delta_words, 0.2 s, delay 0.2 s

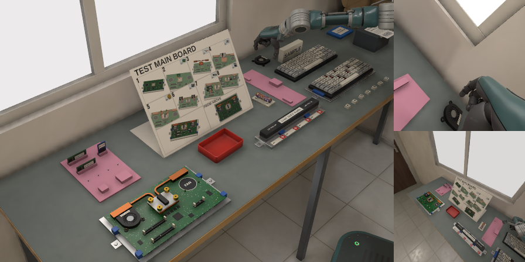R 278 924 1668, -5 98 20, -81 -16 57, 49, tips 15 3 124, 15 90 125, 6 44 74, -10 40 65, -22 39 59. Base. Camera 1802, 0 63 78, 100 0 0

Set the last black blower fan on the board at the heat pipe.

R left 1 down 8 away 55 tipnear 3 cw 7 tipright 9 open 1t500500500i500500500m500501499r500500500l500500500 B500500500
